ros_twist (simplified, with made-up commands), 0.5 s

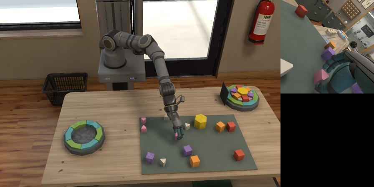R 642 316 38, 13 3 -99, 96 23 14, 36, tips 12 15 104, 20 64 106, 6 63 105. Base. Camera 1418 124 974, -75 2 -66, 4 100 -1

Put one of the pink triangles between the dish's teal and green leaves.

twist: {linear: {x: 0.000, y: 0.000, z: -0.001}, angular: {x: 0.00, y: 0.00, z: 0.00}}
gripper: {position: 0.019}
thumb: {thumb_x: 0.000, thumb_y: 0.014, thumb_z: 0.000}
index: {index_x: 0.000, index_y: -0.023, index_z: 0.000}
middle: {middle_x: 0.000, middle_y: -0.019, middle_z: 0.000}
cmd_vel: {linear: {x: 0.000, y: 0.000}, angular: {z: 0.000}}
